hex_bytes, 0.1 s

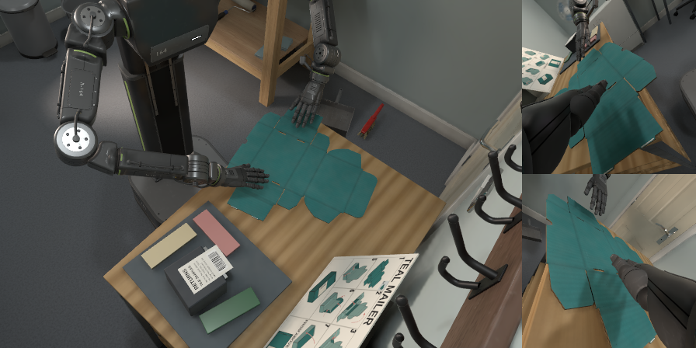R 3 1037 655, 17 98 6, 93 -18 32, 26, tips 46 87 63, 23 121 81, 3 131 84, -15 122 81, -33 101 75. L 220 1022 965, 0 100 1, 43 -1 90, 25, tips 47 -87 62, 23 -121 81, 4 -129 86, -15 -122 82, -33 -101 74. Base. Camera 1868, 6 83 56, 100 -7 0

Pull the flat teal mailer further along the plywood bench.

8007EF861800800800ADA8008008008008008008008008008008008008008008007FA7F7863800800800B16800800800800800800800800800800800800800800800800800800
